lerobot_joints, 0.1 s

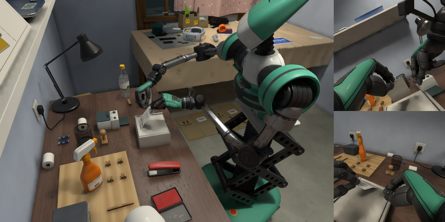R joints 48 63 -49 106 79 -37 28, 553 -174 136, 1 54 -84, 98 17 12, 0, tips 15 41 124, 24 50 125, 6 50 125, -10 41 60, -22 41 55. L joints 21 4 -55 110 -60 -57 69, 508 -96 180, 77 -17 -61, -63 -5 -78, 0, tips 14 -42 124, 23 -53 125, 6 -53 125, -10 -43 56, -22 -41 51. Torso joints 212. Base. Camera 596 825 821, -13 -80 -58, -99 16 0
{"right_j1.pos": 48.3, "right_j2.pos": 63.4, "right_j3.pos": -48.6, "right_j4.pos": 105.6, "right_j5.pos": 79.1, "right_j6.pos": -36.9, "right_j7.pos": 28.3, "right_grip.pos": 0, "right_thumb_x.pos": 15.3, "right_thumb_y.pos": 41.4, "right_thumb_z.pos": 124.2, "right_index_x.pos": 23.7, "right_index_y.pos": 50.4, "right_index_z.pos": 125.3, "right_middle_x.pos": 6.5, "right_middle_y.pos": 50.0, "right_middle_z.pos": 125.1, "right_ring_x.pos": -9.7, "right_ring_y.pos": 41.4, "right_ring_z.pos": 60.5, "right_little_x.pos": -21.5, "right_little_y.pos": 40.6, "right_little_z.pos": 55.0, "left_j1.pos": 20.8, "left_j2.pos": 3.6, "left_j3.pos": -55.5, "left_j4.pos": 110.2, "left_j5.pos": -59.8, "left_j6.pos": -57.3, "left_j7.pos": 69.4, "left_grip.pos": 0, "left_thumb_x.pos": 14.2, "left_thumb_y.pos": -41.7, "left_thumb_z.pos": 123.6, "left_index_x.pos": 22.8, "left_index_y.pos": -52.6, "left_index_z.pos": 124.9, "left_middle_x.pos": 6.2, "left_middle_y.pos": -52.9, "left_middle_z.pos": 125.0, "left_ring_x.pos": -9.8, "left_ring_y.pos": -43.0, "left_ring_z.pos": 56.2, "left_little_x.pos": -21.7, "left_little_y.pos": -41.4, "left_little_z.pos": 50.8, "t1.pos": 211.8, "forward.pos": 0.0, "left.pos": 0.0, "turn_left.pos": 0.0}

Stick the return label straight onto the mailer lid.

{"right_j1.pos": 48.6, "right_j2.pos": 62.7, "right_j3.pos": -48.8, "right_j4.pos": 105.6, "right_j5.pos": 78.0, "right_j6.pos": -37.1, "right_j7.pos": 29.2, "right_grip.pos": 0, "right_thumb_x.pos": 15.3, "right_thumb_y.pos": 44.4, "right_thumb_z.pos": 123.5, "right_index_x.pos": 23.6, "right_index_y.pos": 48.6, "right_index_z.pos": 125.0, "right_middle_x.pos": 6.2, "right_middle_y.pos": 48.0, "right_middle_z.pos": 124.6, "right_ring_x.pos": -9.8, "right_ring_y.pos": 41.4, "right_ring_z.pos": 60.2, "right_little_x.pos": -21.0, "right_little_y.pos": 40.1, "right_little_z.pos": 54.3, "left_j1.pos": 20.2, "left_j2.pos": 3.9, "left_j3.pos": -55.8, "left_j4.pos": 108.6, "left_j5.pos": -61.7, "left_j6.pos": -56.3, "left_j7.pos": 71.7, "left_grip.pos": 0, "left_thumb_x.pos": 13.6, "left_thumb_y.pos": -52.7, "left_thumb_z.pos": 119.5, "left_index_x.pos": 21.7, "left_index_y.pos": -47.0, "left_index_z.pos": 122.8, "left_middle_x.pos": 5.7, "left_middle_y.pos": -46.9, "left_middle_z.pos": 122.1, "left_ring_x.pos": -10.0, "left_ring_y.pos": -42.4, "left_ring_z.pos": 55.8, "left_little_x.pos": -21.3, "left_little_y.pos": -41.4, "left_little_z.pos": 50.7, "t1.pos": 211.8, "forward.pos": 0.0, "left.pos": 0.0, "turn_left.pos": 0.0}
